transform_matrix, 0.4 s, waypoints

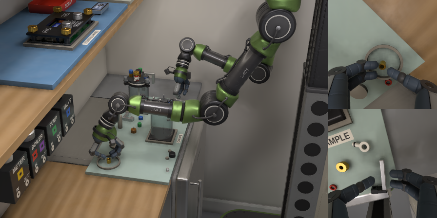R 463 -205 51, 0 0 -100, -20 -98 0, 28, tips 0 -23 129, 12 22 130, -12 22 130. L 646 327 39, -6 -5 -100, 81 58 -8, 17, tips 0 18 129, 12 -17 130, -12 -16 130. Base. Camera 124 1795 1117, 18 -85 -49, -98 -21 0
right matrix: 0.979 -0.201 0.004 0.463 -0.201 -0.979 -0.001 -0.205 0.004 0.000 -1.000 0.051; gripper: 0.028; thumb: 0.000 -0.023 0.129; index: 0.012 0.022 0.130; middle: -0.012 0.022 0.130
left matrix: -0.583 0.810 -0.062 0.646 0.812 0.582 -0.048 0.327 -0.003 -0.079 -0.997 0.039; gripper: 0.017; thumb: 0.000 0.018 0.129; index: 0.012 -0.017 0.130; middle: -0.012 -0.016 0.130
base: 0.000 0.000 0.000

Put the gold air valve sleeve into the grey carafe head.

left matrix: -0.578 0.815 -0.055 0.647 0.816 0.576 -0.044 0.328 -0.005 -0.070 -0.998 0.021; gripper: 0.015; thumb: 0.000 0.016 0.129; index: 0.012 -0.015 0.130; middle: -0.012 -0.014 0.130
